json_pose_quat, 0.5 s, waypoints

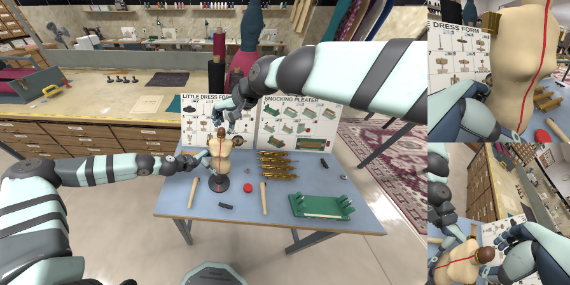R 489 6 342, 1 0 -100, 69 73 0, 39, tips 13 13 104, 18 65 105, 3 65 105, -11 66 102. L 492 18 146, -8 -84 -54, -100 10 -1, 81, tips 13 7 104, 17 -86 105, 3 -86 106, -11 -86 102. Base. Head 5 44. Camera 137 7 619, 71 6 -70, 8 -100 0
{"right": {"position": [0.489, 0.006, 0.342], "rotation": [0.002, 0.369, 0.929, 0.002], "gripper": 0.039, "thumb": [0.013, 0.013, 0.104], "index": [0.018, 0.065, 0.105], "middle": [0.003, 0.065, 0.105], "ring": [-0.011, 0.066, 0.102]}, "left": {"position": [0.492, 0.018, 0.146], "rotation": [0.356, 0.588, -0.650, 0.325], "gripper": 0.081, "thumb": [0.013, 0.007, 0.104], "index": [0.017, -0.086, 0.105], "middle": [0.003, -0.086, 0.106], "ring": [-0.011, -0.086, 0.102]}, "base": [0.000, 0.000, 0.000], "head": [0.080, 0.773]}

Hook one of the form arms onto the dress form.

{"right": {"position": [0.484, -0.022, 0.365], "rotation": [-0.037, 0.477, 0.877, 0.052], "thumb": [0.013, 0.013, 0.105]}, "left": {"position": [0.500, 0.084, 0.146], "rotation": [0.343, 0.532, -0.723, 0.277], "thumb": [0.013, 0.007, 0.105], "index": [0.017, -0.087, 0.105], "middle": [0.003, -0.086, 0.105], "ring": [-0.011, -0.087, 0.103]}}
